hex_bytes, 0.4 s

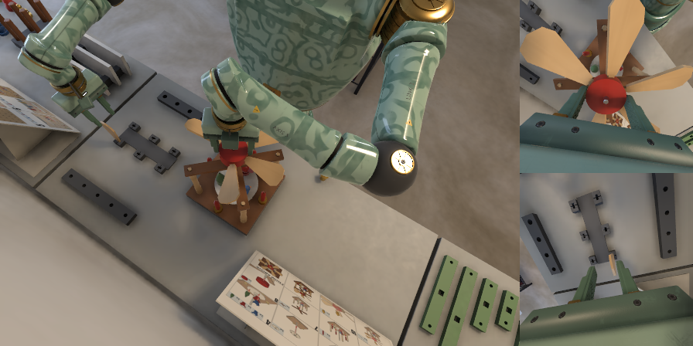R -402 669 452, 11 99 -1, -58 6 -81, 36. L -34 574 311, 0 100 1, 100 1 -5, 67. Base. Camera 832, 4 92 40, 100 -5 0

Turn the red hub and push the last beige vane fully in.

76B84590B78A73F78CABB7FA8058037F87F47E67B3800800800
